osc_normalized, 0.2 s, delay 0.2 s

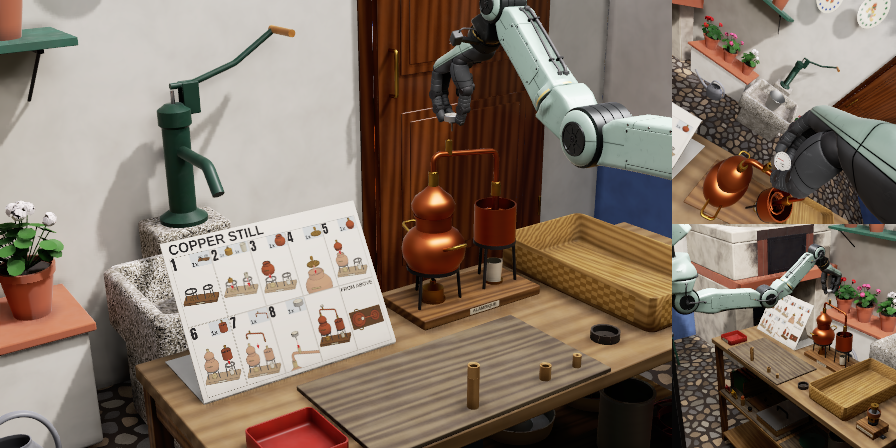R 646 581 1269, -2 1 -100, 67 75 -1, 26, tips 19 33 148, 31 78 150, 8 78 150, -13 51 68. Base. Camera -1153 192 1706, 88 32 -34, 33 -94 -3

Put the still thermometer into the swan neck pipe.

[-0.001, -0.001, -0.012, 0.000, 0.000, 0.000, 0.80, 0.000, 0.000, 0.000, 0.000, 0.000, 0.000, 0.000, 0.000, 0.000, 0.000, 0.000, 0.000, 0.000, 0.000, 0.000]
